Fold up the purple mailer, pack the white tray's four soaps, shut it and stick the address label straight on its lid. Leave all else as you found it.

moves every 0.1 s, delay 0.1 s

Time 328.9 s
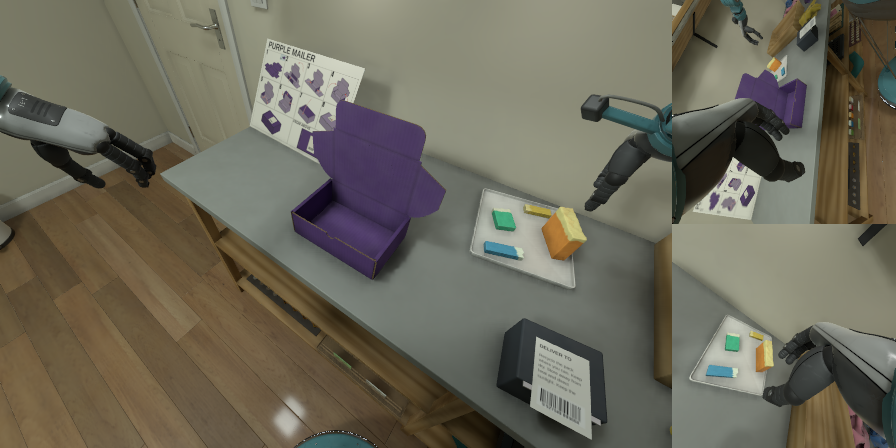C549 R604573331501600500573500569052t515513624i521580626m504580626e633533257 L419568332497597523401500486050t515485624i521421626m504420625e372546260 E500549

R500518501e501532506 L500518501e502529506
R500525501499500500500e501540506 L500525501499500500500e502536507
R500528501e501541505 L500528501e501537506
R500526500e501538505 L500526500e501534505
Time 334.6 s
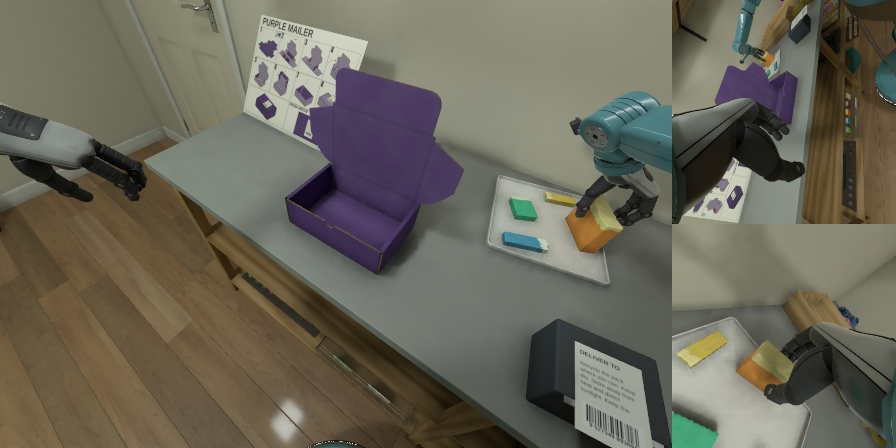C549 R636604347500600500597500476044t515518624i521576625m504577625e617543281 L419568324497597523401500486050t515485624i521421626m504420625e374556257 E500549

Rt500510500i500489500m500488500
Rt500504500i500498500m500495500
Rt500501499i500498499m500500499
Rt501508498i499495498m500499499
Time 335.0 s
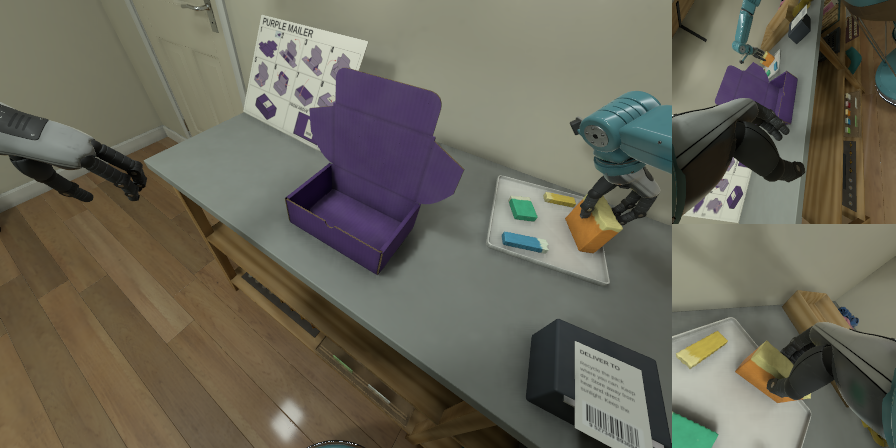C549 R636604347500600500597500476025t515526625i521566626m504566626e617543281 L419568324497597523401500486050t515485624i521421626m504420625e374556257 E500549

Rt501513496i499491497m500497498
Rt501515496i499490497m500496498
Ri500489497m500494498
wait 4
R499499500
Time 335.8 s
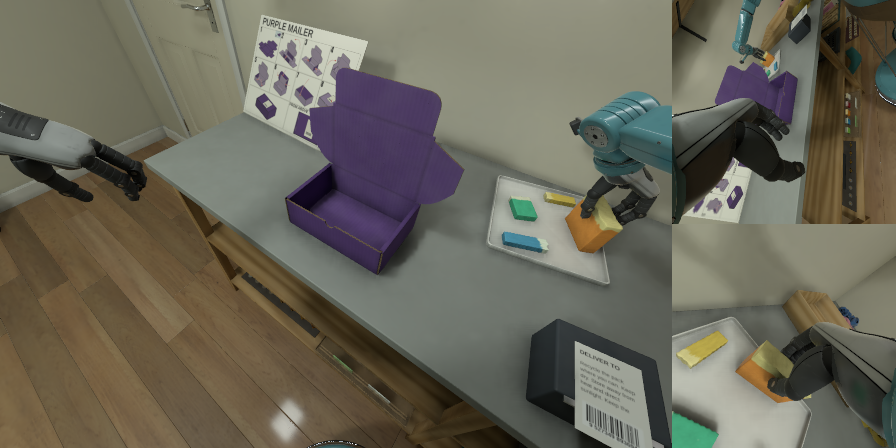C549 R636604347500600500597500476023t515527624i521565625m504566625e617543281 L419568324497597523401500486050t515485624i521421626m504420625e374556257 E500549

hold
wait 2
R500482500
R499467499500499500500
R495465497500495500500
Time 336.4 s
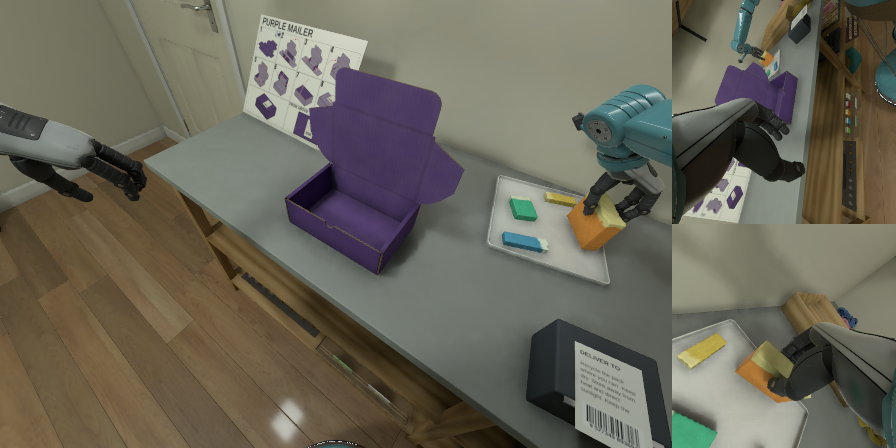C549 R636599347500600500597500476023t515527624i521565625m504566625e617542281 L419568324497597523401500486050t515485624i521421626m504420625e373556257 E500549

R491474496500491500500e509486490
R487483494500487500500
R482490492500483500500
R480493491500481500500
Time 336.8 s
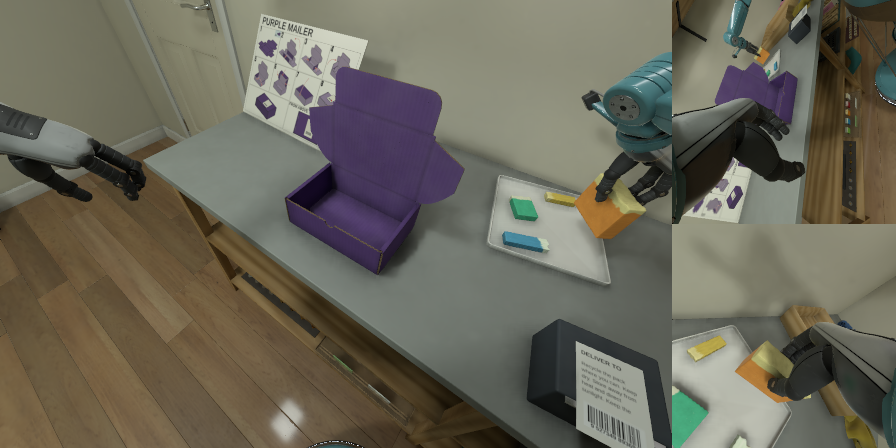C549 R632589345500600500600500491023t515527624i521565625m504566625e621536276 L419568324497597523401500486050t515485624i521421626m504420625e374556257 E500549

R480493491499481500500
R481493492499481500500
R480494492500481501500
R480494491500481501500
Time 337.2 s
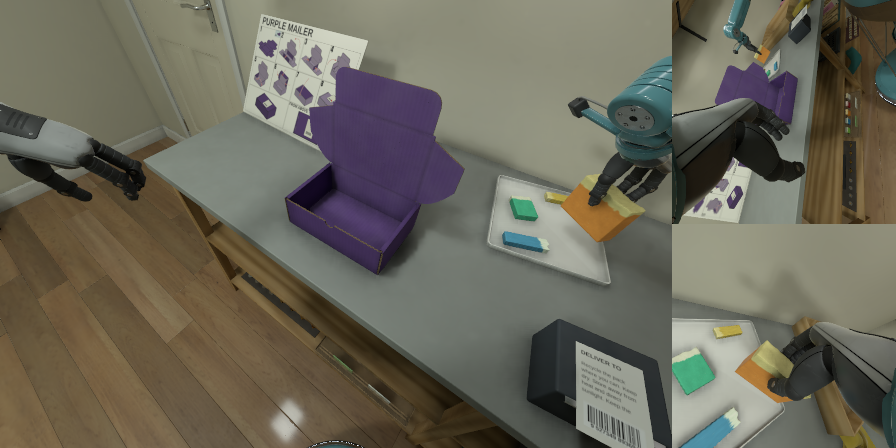C549 R623587341500600500598500519023t515527624i521565625m504566625e626535269 L419568324497597523401500486050t515485624i521421626m504420625e374556257 E500549

R481493491500481500500
R481493491500481500500
R480494492500481501500
R480494491499481501500e506496487
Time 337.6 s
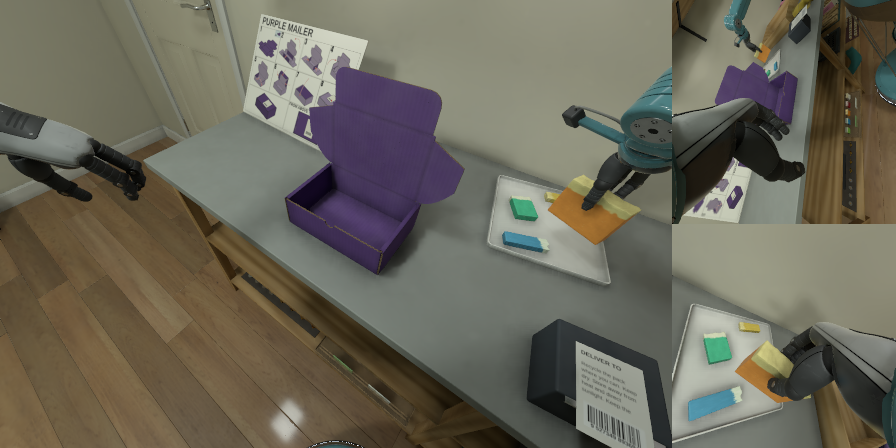C549 R615584338500600500589500546023t515527624i521565625m504566625e629536263 L419568324497597523401500486050t515485624i521421626m504420625e374556257 E500549

R480493491499481500500
R481493491500481500500
R481494492500481501500
R480493492500481501500
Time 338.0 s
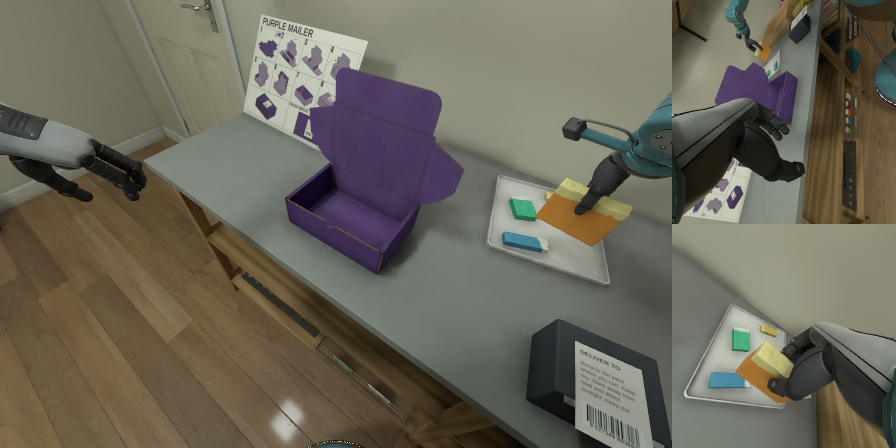C549 R607582334500600500573500568023t515527624i521565625m504566625e632535258 L419568324497597523401500486050t515485624i521421626m504420625e374556257 E500549

R480493491500481500500
R480493491500481500500
R481494491500481500500
R481494491500481500500
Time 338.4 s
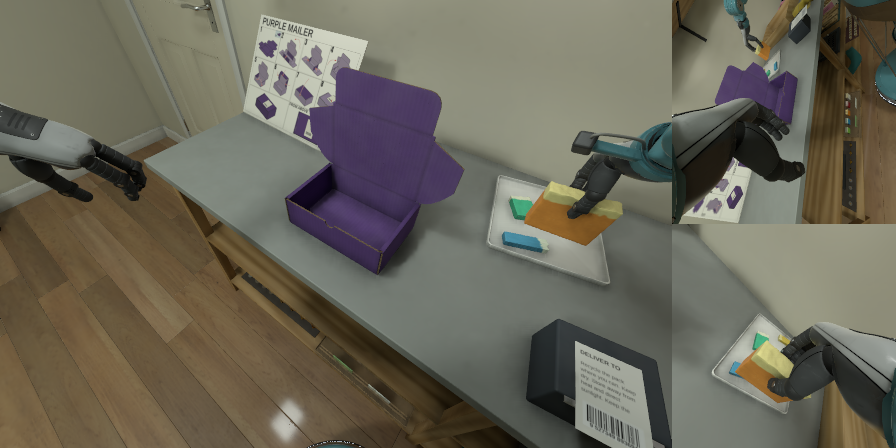C549 R598580330501600500551500586023t515527624i521565625m504566625e633535254 L419568324497597523401500486050t515485624i521421626m504420625e374556257 E500549

R481494491500481501500
R480493492500481501500
R479494492499481500500
R478495493499481500500
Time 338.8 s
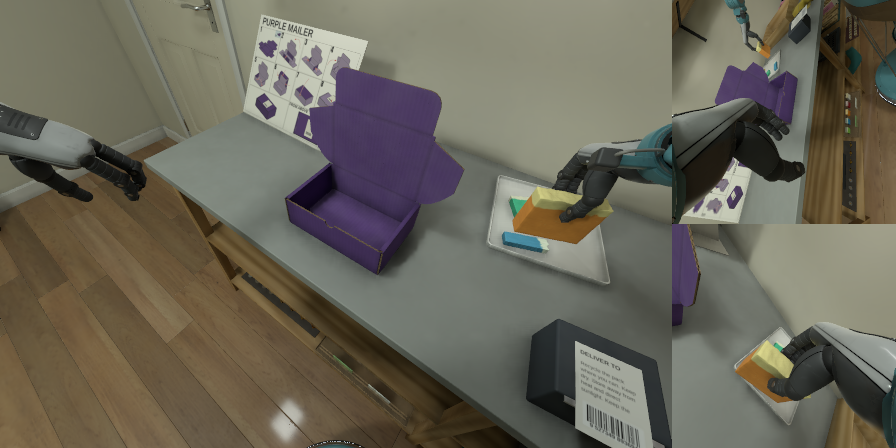C549 R590577327500600500526500597023t515527624i521565625m504566625e635536250 L419568324497597523401500486050t515485624i521421626m504420625e374556257 E500549

R477495494500481500500
R476496494500481500500
R475496495500481501500
R474496496500481501500
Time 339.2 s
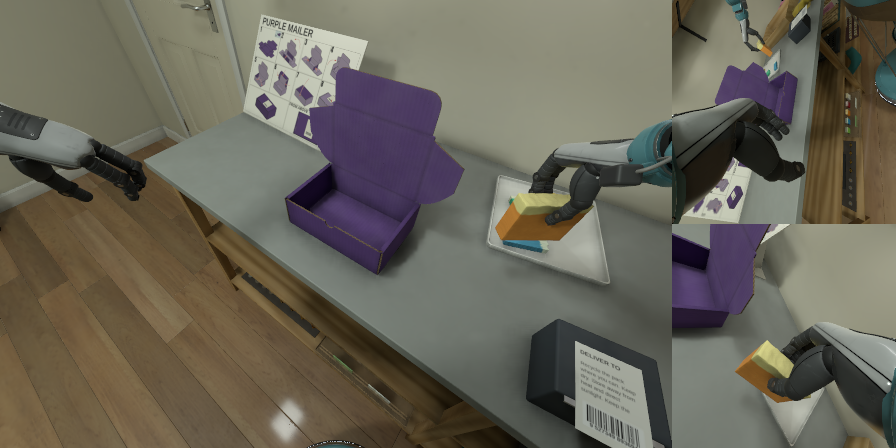C549 R580576324501600500498500600023t515527624i521565625m504566625e635536250 L419568324497597523401500486050t515485624i521421626m504420625e374556257 E500549

R474497496500481500500e498494508
R473498496500481500500
R472498498500481500500
R472498498500481500500
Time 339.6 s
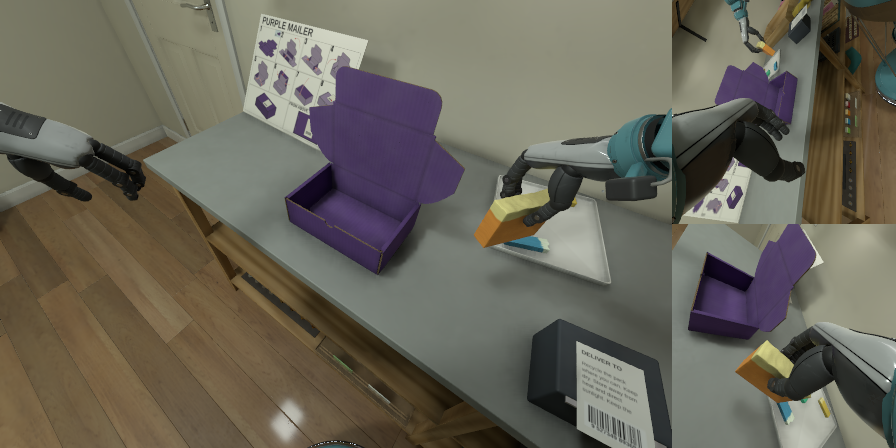C549 R569574322501600500470500595023t515527624i521565625m504566625e634533253 L419568324497597523401500486050t515485624i521421626m504420625e374556257 E500549

R471498498500481501500
R471498499500481501500
R470498501500482501500
R468499506502485502500
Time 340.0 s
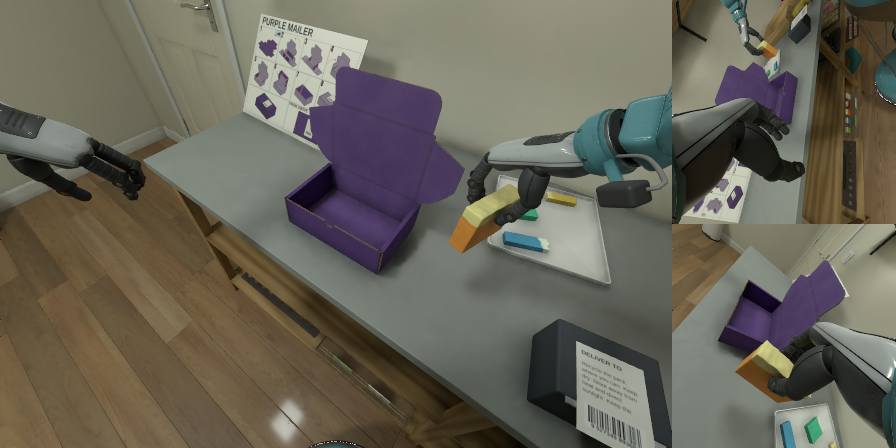C549 R557574322500600500445500584023t515527624i521565625m504566625e631532259 L419568324497597523401500486050t515485624i521421626m504420625e374556257 E500549

R465501511504488503500
R462502519506492505500e483497527
R460502525507494507500
R459503529508496508500 L500500500
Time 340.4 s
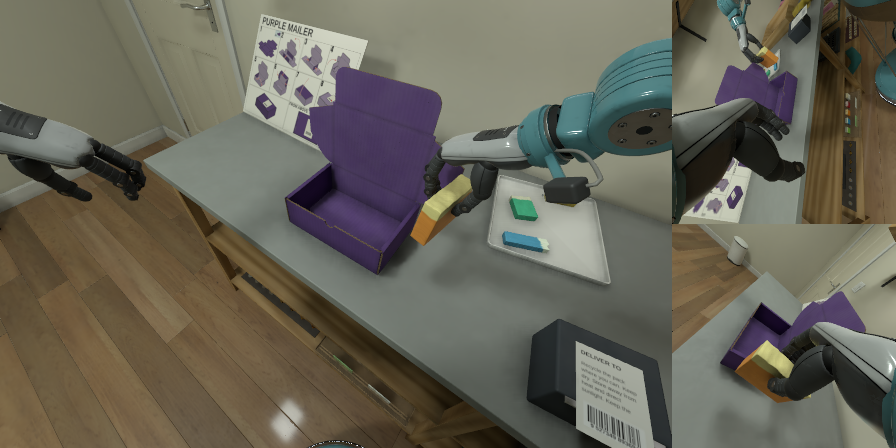C549 R542575328495600506433492574023t515527624i521565625m504566625e625532270 L419568324497597523401500486050t515485624i521421626m504420625e374556257 E500549

R458504531508497508500
R457503531508498509500
R457503531509497509500e473509527
R458503531509497509500e472510525
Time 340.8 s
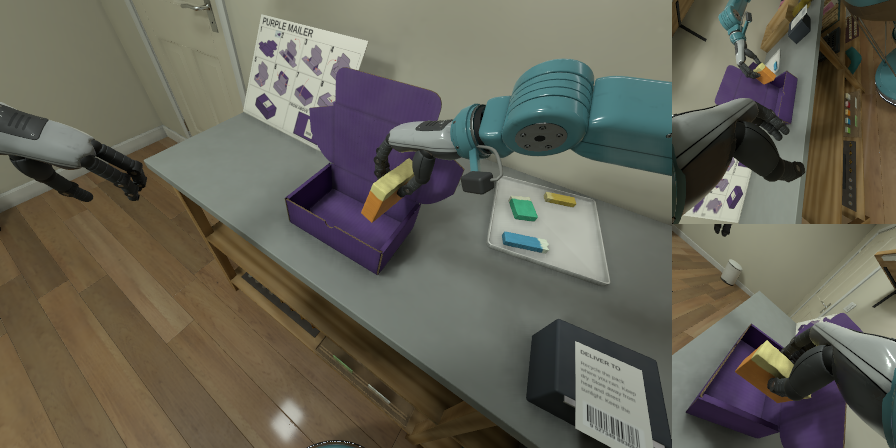C549 R523576341483597516431477569023t515527624i521565625m504565625e615534283 L419568324497597523401500486050t515485624i521421626m504420625e374556257 E500549

R458504532509498508500
R457504531509498508500
R460503529508497508500
R475501519506498506500
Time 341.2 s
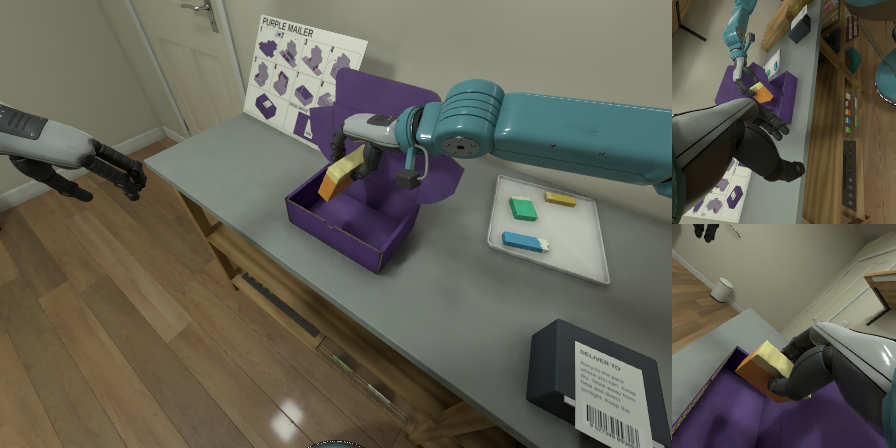C549 R505578354471592526432461562023t515527624i521565625m504565625e602540293 L419568324497597523401500486050t515485624i521421626m504420625e374556257 E500549

hold
hold
hold
hold
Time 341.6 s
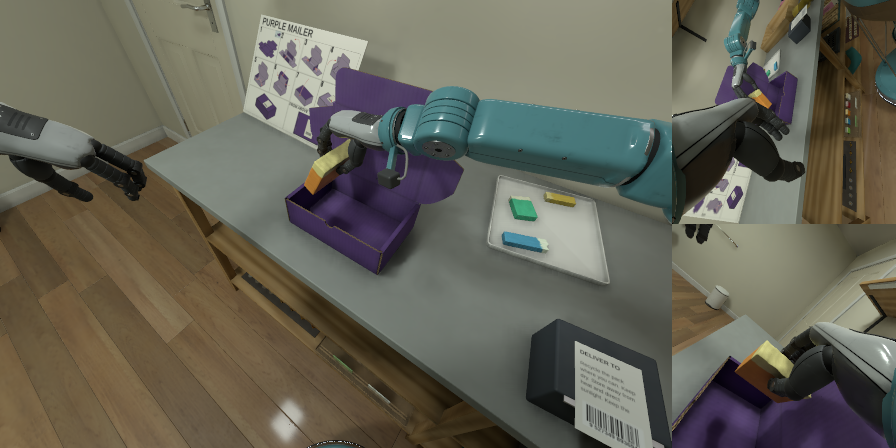C549 R500578358467590529432456559023t515527624i521564625m504565625e597543296 L419568324497597523401500486050t515485624i521421626m504420625e374556257 E500549

hold
R498521506
R495543512
R493552513e485529504
R495545510e487525502
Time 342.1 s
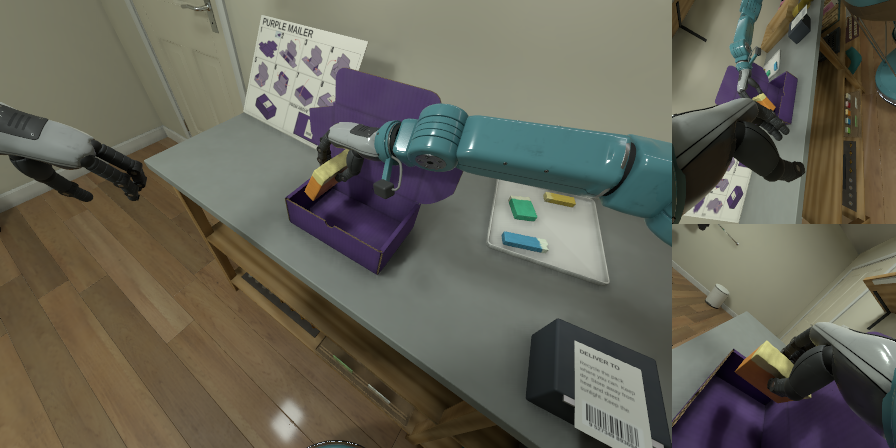C549 R499587360468590529433457560023t515527624i521564625m504565625e595548297 L419568324497597523401500486050t515485624i521421626m504420625e374556257 E500549

R497534505e491520500
R499523502e495515499
R500511500
hold
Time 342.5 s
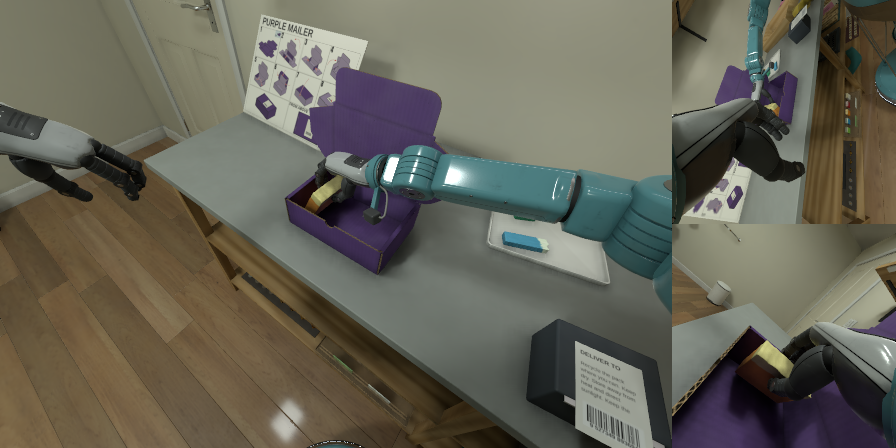C549 R498602363467590529433456560023t515527624i521564625m504565625e590557297 L419568324497597523401500486050t515485624i521421626m504420625e374556257 E500549

hold
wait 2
R501500500t502523493i499485496m501493498
R502501499t502521494i499487496
R502501499t501507498i500496498m500498499
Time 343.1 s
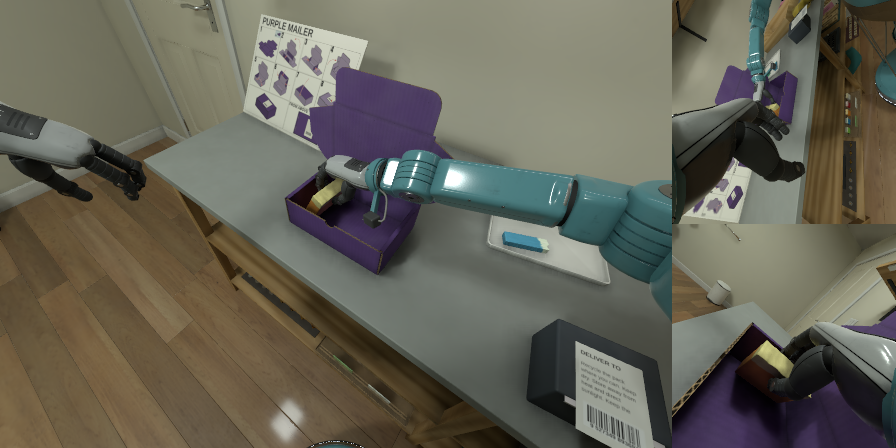C549 R498603363467590529433456560023t515527624i521564625m504565625e590558297 L419568324497597523401500486050t515485624i521421626m504420625e374556257 E500549

R502501499t500499500i500500499m499500500
R503501498i500501500m499501500
R503502498
R504503498t500501500i500501500m500501500
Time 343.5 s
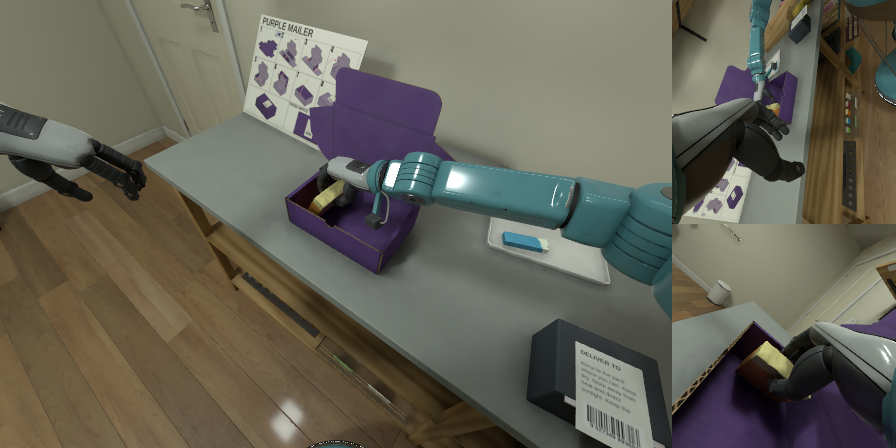C549 R499604362467590529433456559026t515525624i521565625m504566625e591558296 L419568324497597523401500486050t515485624i521421626m504420625e374556257 E500549

R504505497t500499500i500502500m500503500
R504506496t500493500i500509500m500509500
R504507495t500497500i500505500m500503500
R505508496t500492500i500507500m500506500
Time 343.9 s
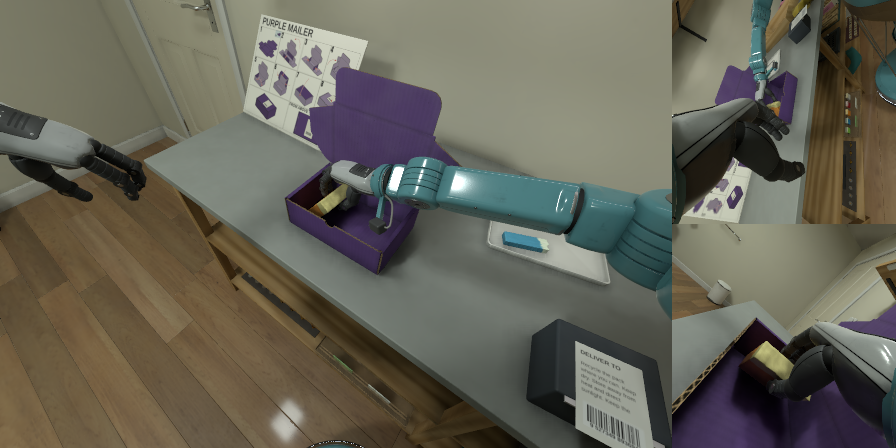C549 R501606361467590529433456560032t515523624i521569625m504570625e593560295 L419568324497597523401500486050t515485624i521421626m504420625e374556257 E500549

R505509496i500502500m500502500
R503509496t500490499i500507500m500508500
R502509497t500495500i500502500m501503500
R502508498t500491499i500507500m501507500
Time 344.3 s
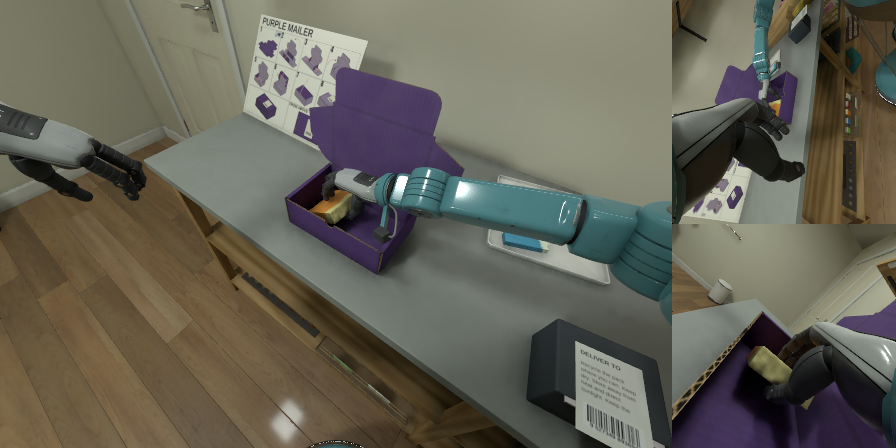C549 R502609359467590529433456560046t515514624i521575625m504575625e595562293 L419568324497597523401500486050t515485624i521421626m504420625e374556257 E500549

R502507499t500495500i500503500m500503500
R503504498t500493500i500506500m500506500
R505502496
R507502494t500496500
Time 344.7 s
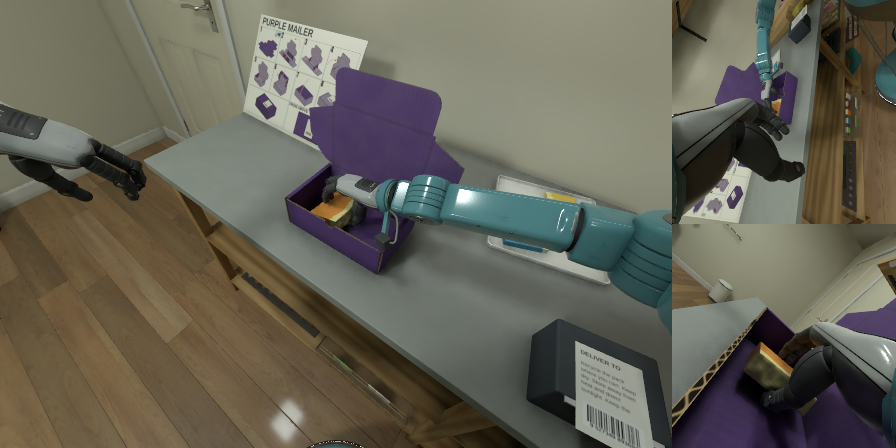C549 R503612359467590529433456559060t515507624i521581625m504582625e595564292 L419568324497597523401500486050t515485624i521421626m504420625e374556257 E500549

R508498493t500497500
R505479495
R502456499t500499500
R499444500t500504500e507461506
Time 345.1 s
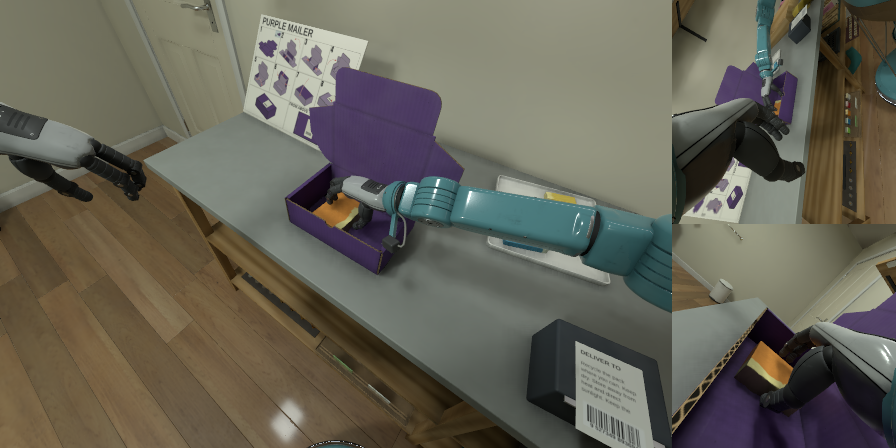C549 R506609356467590529433456560065t515504624i521584625m504584625e599563291 L419568324497597523401500486050t515485624i521421626m504420625e374556257 E500549

R503447498499500499500t500501500i500505500m500504500e508460504
R517466486496501496500e517466495
R532486474492502492500i500503500
R540497469490503491500t500495500i500506500m500506500
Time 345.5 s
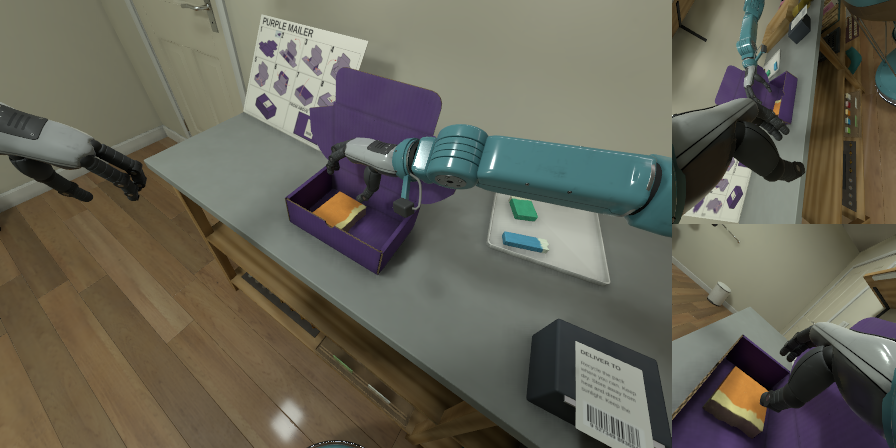C549 R509589354470591528432459561066t515506624i521587625m504587625e604548292 L419568324497597523401500486050t515485624i521421626m504420625e374556257 E500549

R542499468490503490500t500498500i500502500m500502500
R541500467490502490500t500493500i500507500m500507500
R541499467490502490500t500498500i500501500m500502500
R542500468490503490500t500493500i500507500m500507500
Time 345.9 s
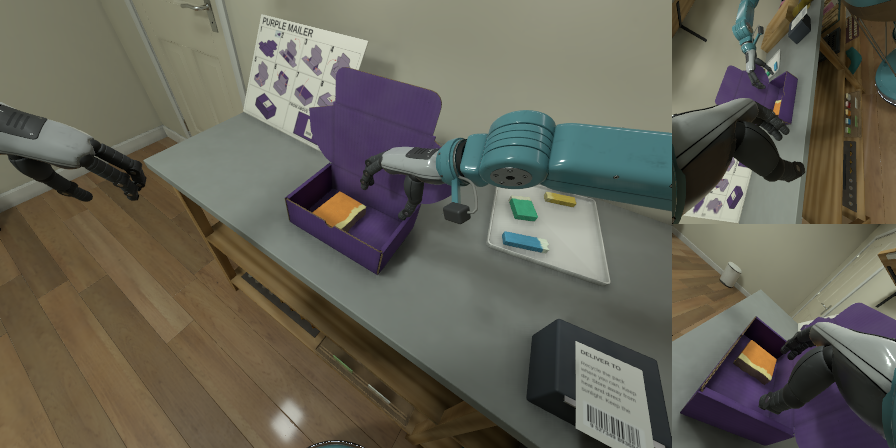C549 R526588340483597516430477568074t515502624i522591626m504591626e615540282 L419568324497597523401500486050t515485624i521421626m504420625e374556257 E500549

R542500471490504491500t500498500i500502500m500502500
R543501476491506492500t500493500i500507500m500507500e520492472
R545502482493509494500t500498500i500502500m500502500e519495470
R547503491496513496500t500493499i500506499m500507499e518499469
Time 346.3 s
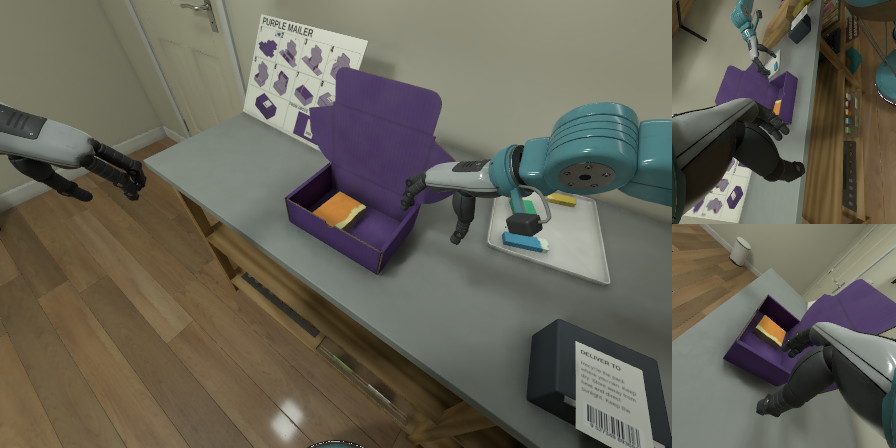C549 R544588328496600504433495574086t515496624i522597626m504597626e625536271 L419568324497597523401500486050t515485624i521421626m504420625e374556257 E500549

R547503498497516498500i500505499m500506500
R547505504498517499500m500505500
R547505508500518499500
R546507515500518499500
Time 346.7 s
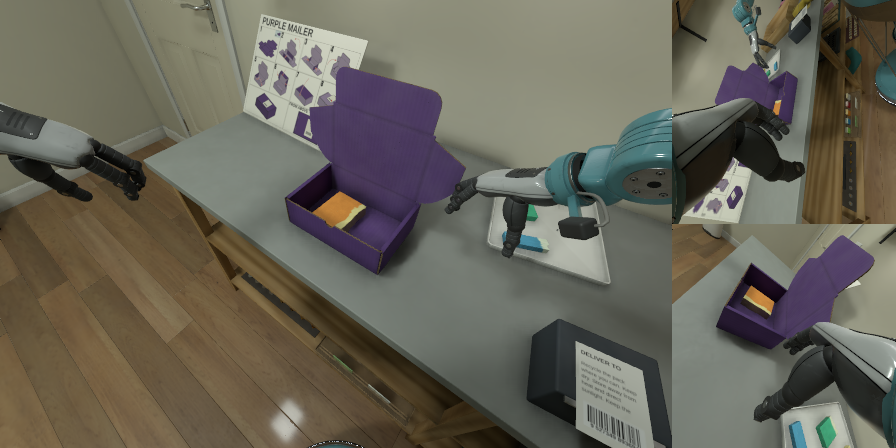C549 R564589326500600500450500587096t515490623i522605625m504604625e632537258 L419568324497597523401500486050t515485624i521421626m504420625e374556257 E500549

R543509522500518500500
R540511529500517500500
R539512534500517499500
R538512537500517499500
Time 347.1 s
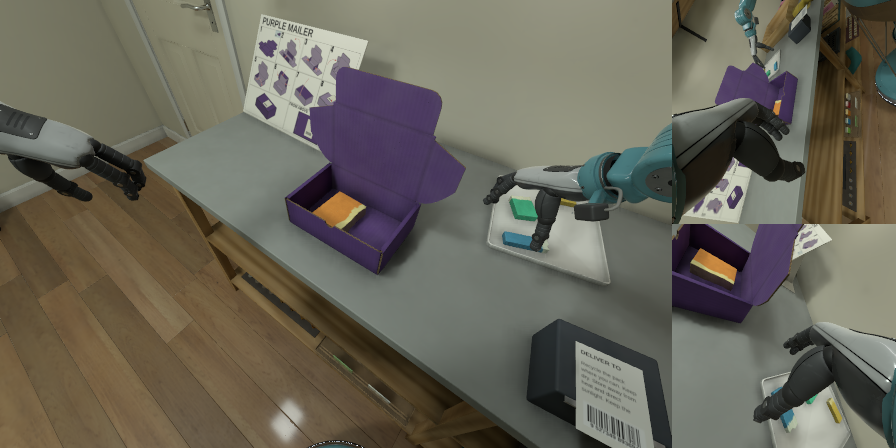C549 R582593335500600500474500597096t515490623i522605625m504604626e634539254 L419568324497597523401500486050t515485624i521421626m504420625e374556257 E500549

R537513538500517500500e492499519
R537513538501516500500
R537512538501516499500
R536514538501517499500
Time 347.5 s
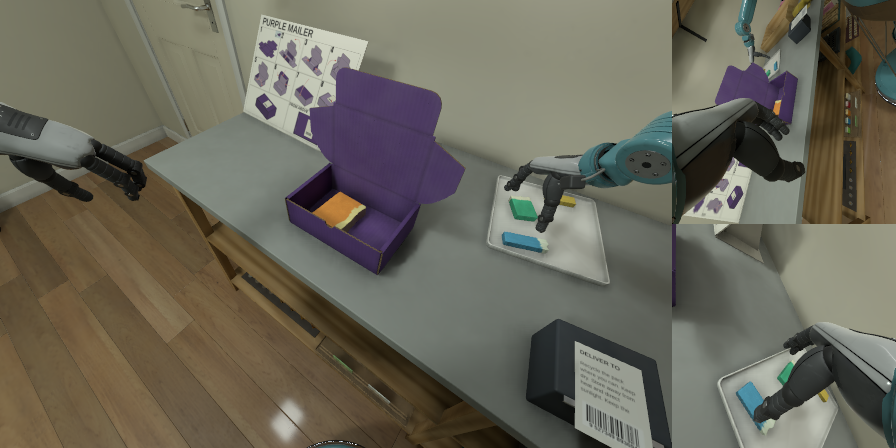C549 R598598350499600499498501600096t515490623i522605625m504605626e631540261 L419568324497597523401500486050t515485624i521421626m504420625e374556257 E500549

R534513537501516499500
R521508523501510499500
R508502509
hold
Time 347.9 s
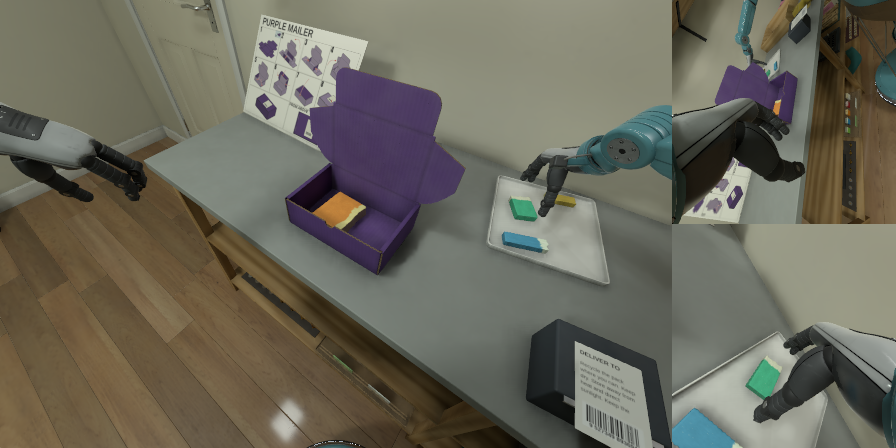C549 R611603364500600499519501598096t515490623i522605625m504605626e625542270 L419568324497597523401500486050t515485624i521421626m504420625e374556257 E500549

hold
hold
hold
R499515502500499500500t500503501i499497501m500498500
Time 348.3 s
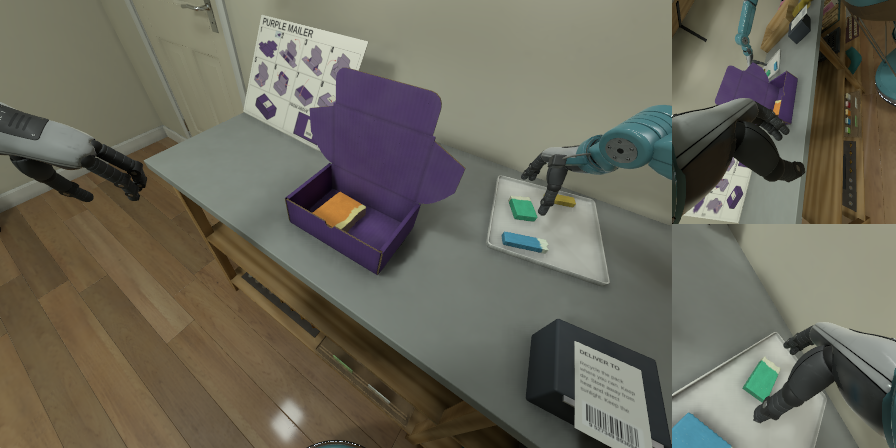C549 R612603364501600500519500598096t515490623i522605625m504605626e625542271 L419568324497597523401500486050t515485624i521421626m504420625e374556257 E500549

R499530505t500506502i499498501m500499500
R500533504500499500500t500510502i499496501m500498500
R500524502500499500500t500501500m500497500e496506506
R500513500t500503501m500499500
